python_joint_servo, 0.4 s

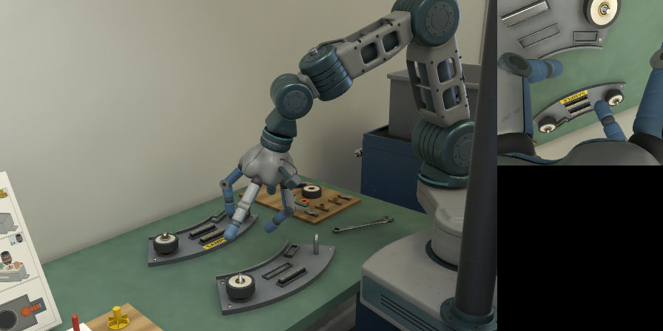R joints 34 -110 10 112 12 40 29, 358 292 136, 22 23 -95, 76 57 32, 66, tips 0 -42 157, 124 0 138, 0 42 157, -124 0 138. Torso joints 564. Camera -448 787 582, 80 -49 -34, -53 -85 -4
arm.servo_j([0.601, -1.912, 0.181, 1.962, 0.208, 0.700, 0.502])
arm.gripper.move(0.066)
arm.move_thumb(0.000, -0.042, 0.157)
arm.move_index(0.124, 0.000, 0.138)
arm.move_middle(0.000, 0.042, 0.157)
arm.move_ring(-0.124, 0.000, 0.138)
torso.move(0.564)

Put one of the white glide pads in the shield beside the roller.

arm.servo_j([0.693, -1.748, 0.100, 2.018, 0.224, 0.722, -0.118])
arm.move_middle(0.000, 0.043, 0.157)
arm.move_ring(-0.123, 0.000, 0.139)
